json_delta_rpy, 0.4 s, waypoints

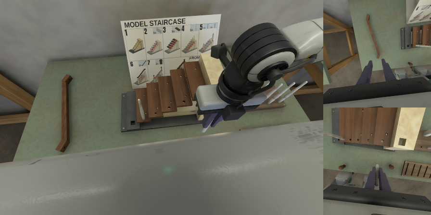R 276 -171 933, 0 -1 -100, -3 -100 1, 12. L 390 380 1078, 1 0 -100, 0 -100 0, 35. Base. Head -8 62. Camera 134 -9 1336, 47 -6 -88, -14 -99 0

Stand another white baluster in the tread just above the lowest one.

{"right": {"position": {"x": 92.1, "y": 132.8, "z": 19.6}, "rotation": {"roll": 0.6, "pitch": 0.3, "yaw": 0.0}, "grip": 0.00}, "left": {"position": {"x": 0.2, "y": 0.2, "z": 0.0}, "rotation": {"roll": -0.1, "pitch": 0.0, "yaw": 0.0}}, "base": {"forward": -0.1, "left": 0.0, "turn_left": 0.0}, "head": {"pan": 0.0, "tilt": -0.1}}
